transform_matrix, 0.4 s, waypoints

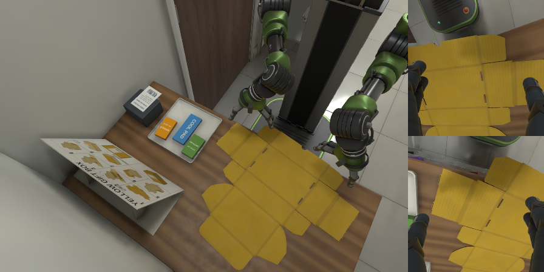R 457 -94 130, 5 7 -100, -33 94 5, 126, tips 0 -75 146, 12 74 147, -12 74 147. L 473 219 139, -13 -10 -99, 41 90 -15, 126, tips 0 75 145, 12 -74 147, -12 -74 147. Base. Camera 930 103 979, -34 -32 -88, -55 83 -9
right matrix: -0.943 -0.330 0.050 0.457 -0.326 0.943 0.073 -0.094 -0.071 0.052 -0.996 0.130; gripper: 0.126; thumb: 0.000 -0.075 0.146; index: 0.012 0.074 0.147; middle: -0.012 0.074 0.147
left matrix: -0.902 0.409 -0.134 0.473 0.423 0.901 -0.098 0.219 0.081 -0.146 -0.986 0.139; gripper: 0.126; thumb: 0.000 0.075 0.145; index: 0.012 -0.074 0.147; middle: -0.012 -0.074 0.147
base: 0.000 0.000 0.000

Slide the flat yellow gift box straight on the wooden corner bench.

right matrix: -0.768 -0.640 -0.019 0.497 -0.640 0.766 0.058 -0.095 -0.022 0.057 -0.998 0.086
left matrix: -0.559 0.817 -0.139 0.539 0.829 0.554 -0.077 0.248 0.014 -0.159 -0.987 0.096
